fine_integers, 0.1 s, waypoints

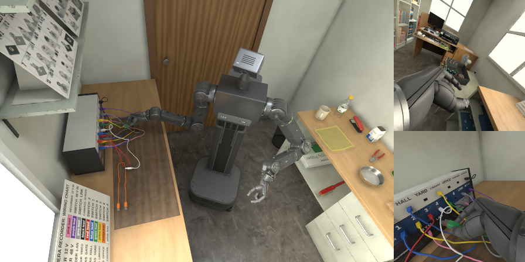R 226 -647 163, 72 -44 -54, -52 -85 0, 3, tips 14 28 105, 13 50 105, 6 38 53, -8 35 47, -19 35 43. L 501 181 202, 56 -74 -37, -76 -64 11, 13, tips 13 -21 104, 13 -57 105, 5 -36 63, -8 -34 55, -18 -33 50. Base. Camera 1070 -36 1282, -64 -12 -76, -27 96 8
22636,-64726,16270,24538,-6920,13357,293,1387,2811,10460,1318,4964,10537,580,3763,5316,-827,3545,4677,-1852,3520,4295,50113,18136,20220,20508,-8627,13033,1288,1277,-2123,10417,1268,-5711,10523,541,-3631,6257,-832,-3386,5526,-1817,-3307,5005,0,0,0

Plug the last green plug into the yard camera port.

24488,-67801,18902,22953,-10287,11792,0,1353,3958,10022,1515,3775,10124,577,3768,5314,-835,3511,4686,-1797,3431,4309,50137,18133,20193,20482,-8597,13070,1334,1272,-2123,10417,1255,-5685,10520,534,-3714,6193,-832,-3388,5535,-1801,-3329,4925,3,2,-7
